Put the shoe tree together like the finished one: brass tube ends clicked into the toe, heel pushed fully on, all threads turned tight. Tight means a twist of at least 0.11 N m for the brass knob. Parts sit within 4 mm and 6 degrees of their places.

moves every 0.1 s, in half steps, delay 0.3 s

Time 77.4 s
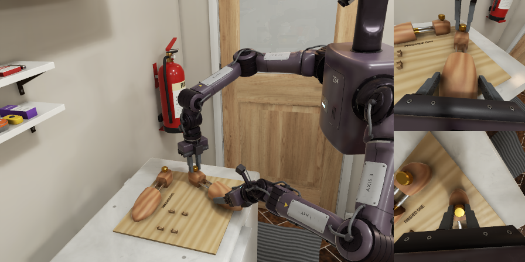C525 R486671531500600500592500540024e543577571 L513680500443550565576500565084e583633384

R504500501498600500500
R504500501500602500500e499500494
R504500501500602500500e496494493
R502500500500602500500e498498492
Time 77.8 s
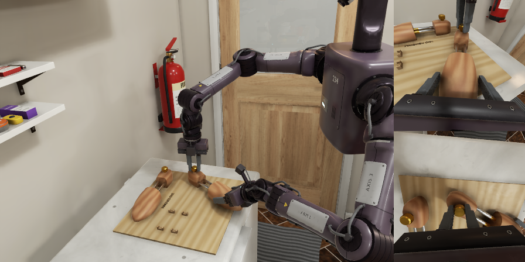C525 R486671531499600500596501473024e543577571 L513680500443550565576500566084e583632385

R502500500500602500500e496506493
R502500500500602502500e494502493
R502500500500602502500
R502500500500602500500
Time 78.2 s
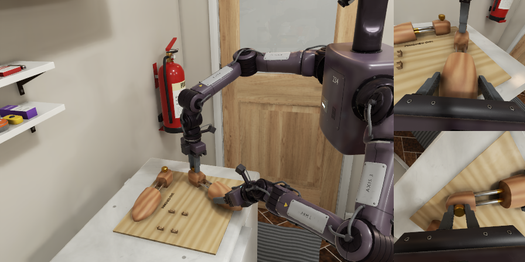C525 R486671531500600500540500408024e543576571 L513680500443550565575500566084e583632385

R502500501500578500500
R502500501500538502500
hold
R502500500500500500500
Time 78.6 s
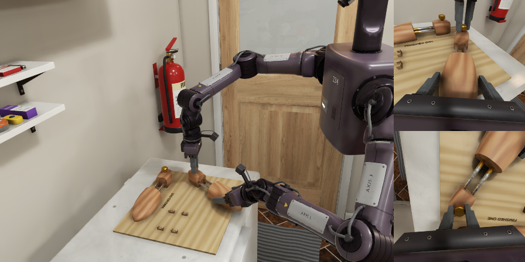C525 R486672531500600501471501404023e543579571 L513680500443550565575500566084e583632385

hold
hold
R502498500500500500510
hold
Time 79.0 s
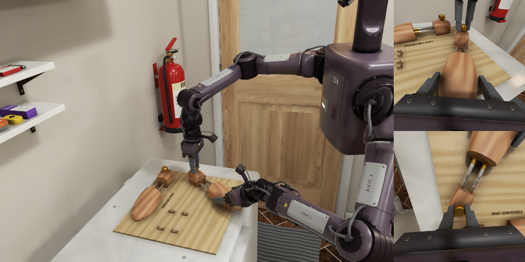C525 R486672531500600501466500406023e543580572 L513680500443550565576500566084e583632385

hold
hold
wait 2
R502498501500476500500e496490493
R502500501500434500500
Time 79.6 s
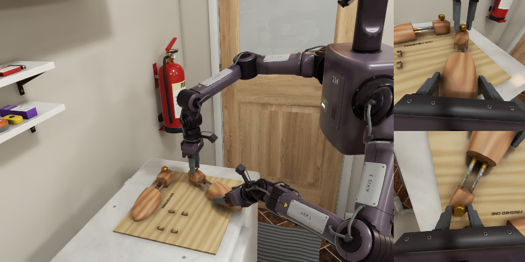C525 R486672531500600501466500406033e543580572 L513680500443550565576500565084e583632385

R502498500500408502500
R502498500500400500500
R504498501500398500500e494474491
R502498500500398500500
